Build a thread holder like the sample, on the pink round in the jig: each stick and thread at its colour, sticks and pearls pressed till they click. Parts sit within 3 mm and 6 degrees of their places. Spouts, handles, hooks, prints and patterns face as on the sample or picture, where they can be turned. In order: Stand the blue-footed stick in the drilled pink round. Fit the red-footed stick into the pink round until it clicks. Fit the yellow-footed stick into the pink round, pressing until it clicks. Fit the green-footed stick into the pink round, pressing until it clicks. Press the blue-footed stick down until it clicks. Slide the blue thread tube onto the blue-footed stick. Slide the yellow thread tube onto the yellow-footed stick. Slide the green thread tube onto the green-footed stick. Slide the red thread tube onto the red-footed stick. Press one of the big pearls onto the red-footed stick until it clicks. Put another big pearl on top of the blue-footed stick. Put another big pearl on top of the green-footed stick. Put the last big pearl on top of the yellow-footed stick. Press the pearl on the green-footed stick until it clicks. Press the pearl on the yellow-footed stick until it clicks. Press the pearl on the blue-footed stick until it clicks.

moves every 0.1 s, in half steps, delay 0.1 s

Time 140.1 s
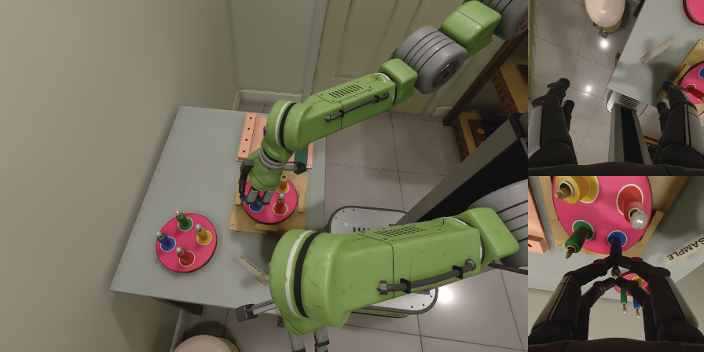C559 R491653330467594497517502401000t519494645i518508645m482507646r482492645e579590369 L513634266501600500473500596127t518574647i518426647m482426647r482574647e585588285

Rt500498500i500502500m500502500r500498500
R500498500t500497500i500503500m500503500r500497500
R497490500t500492501i500506501m500507501r500494501
R496482501497500500500t500488501i500508501m500509501r500492501
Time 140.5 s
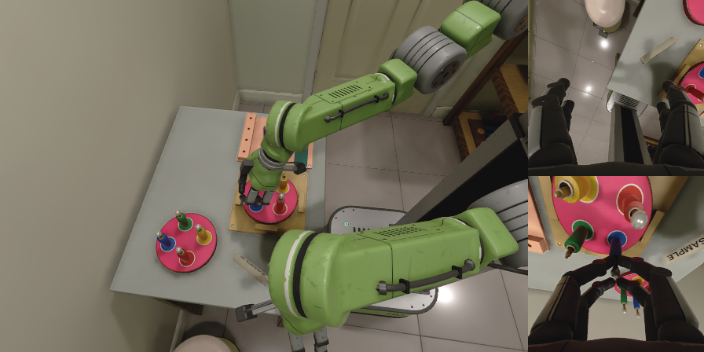C559 R490653330467594497517502401001t519493645i518510645m482508645r482491645e579590369 L513634266501600500473500596127t518574647i518426647m482426647r482574647e585588285

R494478502t500491501m500508501
R496480501497500500500i500505501r500495501
R497486500497500500500t500499501m500503501
Rr500498501
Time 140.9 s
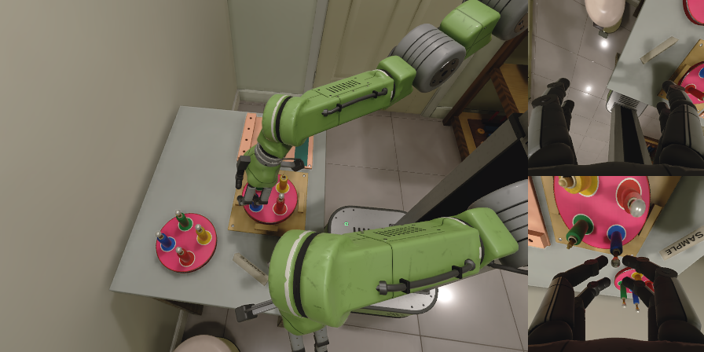C559 R489649329467594495517500401020t519481646i518518646m482517646r482483646e578588369 L513634266501600500473500596127t518574647i518426647m482426647r482574647e585588285

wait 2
Rt500503500i500498500m500497500r500502500
R502498503t500505500i500496501m500495500r500505500
Rt500505500m500495500
Rt500505500i500495500m500495500r500505500
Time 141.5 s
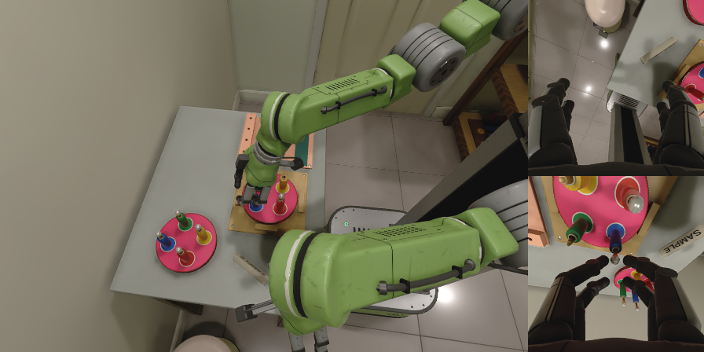C559 R489649330467594495517500401015t519485647i518516647m482515647r482484647e577588369 L513634266501600500473500596127t518574647i518426647m482426647r482574647e585588285

Rt500504500i500494500m500495500r500505500
Rt500508496i500488495m500489495r500511495
Rt500517491i500474486m500476487r500524487
Rt500522488i500468481m500473483r500527483
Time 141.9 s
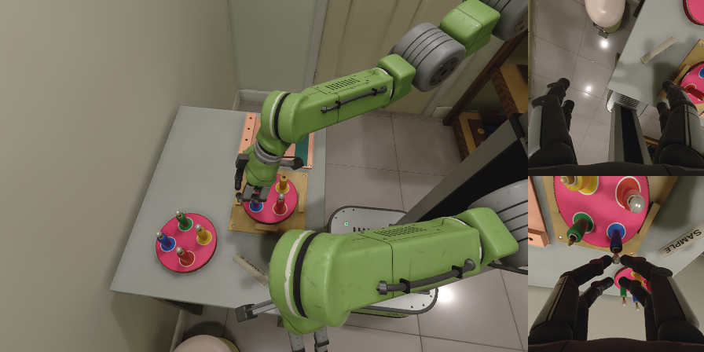C559 R489649330467594495517500401009t519488647i518513647m482509646r482490646e577588369 L513634266501600500473500596127t518574647i518426647m482426647r482574647e585588285

Rt500520490i500472484m500479488r500521488
Rt500518491i500475487m500482490r500518490
R506498501t500512495i500483493m500490496r500510496
R510500500t500509496i500487495m500493498r500506498
